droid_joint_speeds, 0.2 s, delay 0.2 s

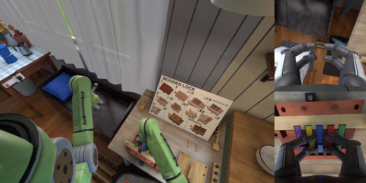R joints -40 -4 8 98 132 130 98, 345 19 850, -1 -2 -100, 27 96 -2, 19, tips 18 -17 129, 18 17 130, -18 19 131, -18 -17 130. L joints 26 -25 70 65 44 -125 101, 454 381 982, 16 7 -99, -11 -99 -9, 15, tips 18 15 131, 18 -16 130, -18 -16 131, -18 16 131. Torso joints 816. Base. Camera 106 20 1657, 61 15 -78, 24 -97 0

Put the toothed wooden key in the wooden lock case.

[0.52, -0.16, 0.33, 0.05, -0.30, 0.42, -1.55, 0.83, 0.000, 0.000, 0.000, 0.000, 0.000, 0.000, 0.000, 0.000, 0.000, 0.000, 0.000, 0.000, 0.00, 0.01, 0.00, -0.01, 0.00, 0.00, 0.00, 0.88, 0.000, 0.000, 0.000, 0.000, 0.000, 0.000, 0.000, 0.000, 0.000, 0.000, 0.000, 0.000, 0.000, 0.000, 0.000, 0.00]
